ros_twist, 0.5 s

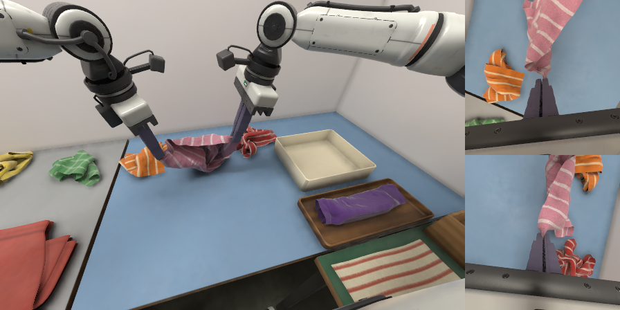R 518 -131 162, 15 23 -96, 99 1 15, 2. L 515 79 154, 14 -11 -98, -87 -48 -7, 2. Base. Head -15 42. Camera 151 -22 438, 72 -19 -67, -26 -97 0

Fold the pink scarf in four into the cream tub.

right_twist: {linear: {x: -0.029, y: 0.010, z: 0.087}, angular: {x: -0.08, y: -0.15, z: -0.07}}
right_gripper: {position: 0.000}
left_twist: {linear: {x: -0.025, y: 0.026, z: 0.089}, angular: {x: 0.03, y: -0.22, z: -0.44}}
left_gripper: {position: 0.000}
cmd_vel: {linear: {x: 0.000, y: 0.000}, angular: {z: 0.000}}
head: {pan: 0.00, tilt: 0.00}
